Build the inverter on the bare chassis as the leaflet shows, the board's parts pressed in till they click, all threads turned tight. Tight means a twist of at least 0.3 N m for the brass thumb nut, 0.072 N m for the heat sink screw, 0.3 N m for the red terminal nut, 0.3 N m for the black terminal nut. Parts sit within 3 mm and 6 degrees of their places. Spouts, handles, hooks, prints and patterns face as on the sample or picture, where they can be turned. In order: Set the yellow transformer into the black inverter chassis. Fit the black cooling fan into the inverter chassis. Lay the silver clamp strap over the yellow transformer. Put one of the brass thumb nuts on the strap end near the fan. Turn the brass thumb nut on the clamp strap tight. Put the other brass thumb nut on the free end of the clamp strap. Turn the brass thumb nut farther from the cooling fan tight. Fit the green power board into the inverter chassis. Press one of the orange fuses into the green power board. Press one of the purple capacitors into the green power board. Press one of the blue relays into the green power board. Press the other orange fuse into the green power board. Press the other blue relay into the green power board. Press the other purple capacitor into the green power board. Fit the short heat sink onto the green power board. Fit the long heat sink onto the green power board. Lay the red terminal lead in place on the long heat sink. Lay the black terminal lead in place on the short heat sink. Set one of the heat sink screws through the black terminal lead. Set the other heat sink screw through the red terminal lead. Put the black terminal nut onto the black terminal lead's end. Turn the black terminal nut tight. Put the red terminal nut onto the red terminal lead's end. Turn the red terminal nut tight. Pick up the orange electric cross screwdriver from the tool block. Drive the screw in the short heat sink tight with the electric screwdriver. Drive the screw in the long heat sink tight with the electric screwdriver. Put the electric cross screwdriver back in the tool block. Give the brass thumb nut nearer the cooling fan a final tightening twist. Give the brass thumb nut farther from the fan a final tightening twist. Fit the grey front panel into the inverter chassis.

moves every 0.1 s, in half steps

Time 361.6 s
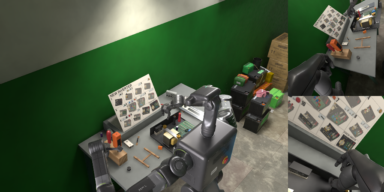C535 R538814638500600500442500581022t515521624i515572625m506544574r490540566l479539560e632762610 L449772497500600500499500400027t516482607i516424607m506457574r490460566l479461560e471738401

R503510501t500505500i500496500
R503522501
R501528502500498500500t500505500i500496500
R500526500t500504500i500496500
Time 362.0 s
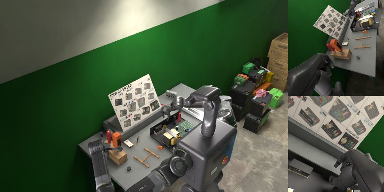C535 R538818638500600500441500581015t515526624i515569625m506544574r490540566l479539560e632763610 L449772497500600500499500400027t516482607i516424607m506457574r490460566l479461560e471738401

R499520503t500503500i500496500
R497514507t500504499i500496499
R494506509t501517495i502483495m500500498r500501498l500501498
R492500510t500503499i500497499m501500500r499500500l500501500
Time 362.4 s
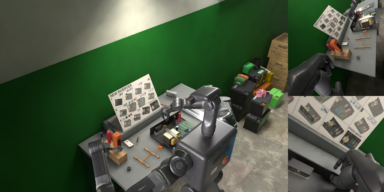C535 R538821639500600499441501581007t515531624i516562624m506544574r490540565l479539559e631765609 L449772497500600500499500400027t516482607i516424607m506457574r490460566l479461560e471738401

R491498513t502514496i502489497m500500498r500500499l500500499
R489496516t503525490i503484493m500500497r500500497l501500497
R489498516r500500497l501500497
R487498520t500501500i497514505m500500502r500500502l500500502
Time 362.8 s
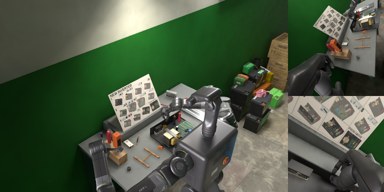C535 R537821640501600499441501580000t514528624i519543617m506544570r490540562l479539556e629765609 L450772496500600500499500400027t516482607i516424607m506457574r490460566l479461560e471738401

R484498527i496521508m500499503r500500502l500500502
R484498527t501504500m500500502r500500502
R488500522t501512499m500500501r500500501l500500501
R489498519t502518498
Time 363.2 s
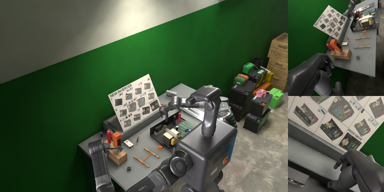C535 R534821643501600499441501580027t514511626i515564625m506544574r490540565l479539559e627765610 L450772497500600500499500400027t516482607i516424607m506457574r490460566l479461560e471737401

R489498519t503524497
R488500522t503529496
R485500524t503534495
R483498525t503539493
